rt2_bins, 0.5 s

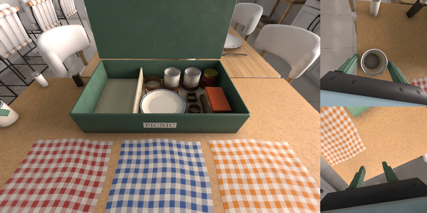R 466 -441 186, 1 0 -100, 96 -27 1, 50. L 526 546 59, 47 -13 -87, -25 -97 1, 84. Base. Head 0 48. Camera 241 0 391, 67 0 -74, 0 -100 0

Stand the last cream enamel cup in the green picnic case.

0 128 128 128 128 128 128 140 128 128 132 128 128 128 128 128 128 128 128 128
